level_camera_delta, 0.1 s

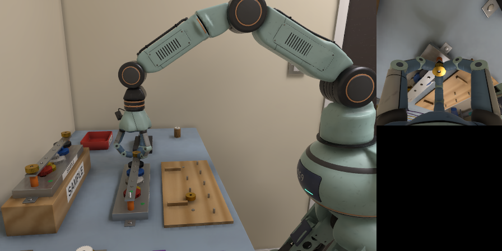R -156 335 799, 0 100 0, 96 0 27, 19, tips 0 -18 132, 15 8 132, -15 8 132. Base. Camera 1236, 0 28 96, 100 -1 0

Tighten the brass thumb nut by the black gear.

R500498500500500500485t500506497i492496495m507495494
